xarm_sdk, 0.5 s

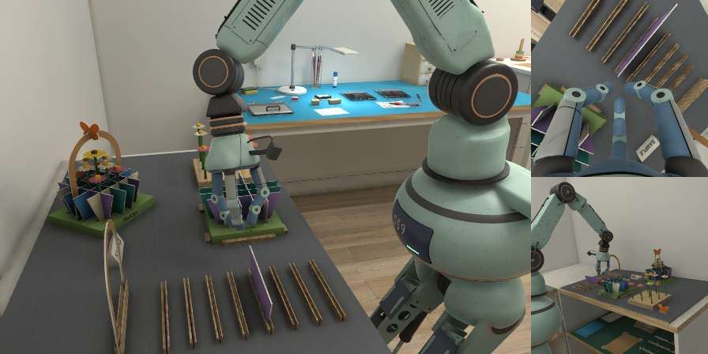R 441 61 111, -6 32 -94, 98 20 0, 17, tips 0 -17 147, 14 8 147, -14 8 146. Base. Camera 558 696 486, -22 -88 -41, -97 24 0
arm.set_servo_cartesian([441.2, 60.7, 110.9, 180.0, -19.2, 101.4])
arm.set_gripper_position(102)
arm.move_thumb(0.0, -16.9, 146.9)
arm.move_index(14.1, 8.5, 146.7)
arm.move_middle(-14.0, 8.2, 146.2)
base.move(0.0, 0.0, 0.0)

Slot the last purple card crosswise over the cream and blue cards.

arm.set_servo_cartesian([432.0, 92.1, 89.9, 179.6, -19.9, 89.8])
arm.set_gripper_position(104)
arm.move_thumb(0.0, -17.2, 146.9)
arm.move_index(14.2, 8.7, 146.9)
arm.move_middle(-13.7, 7.9, 146.2)
base.move(-0.2, -0.2, 0.0)
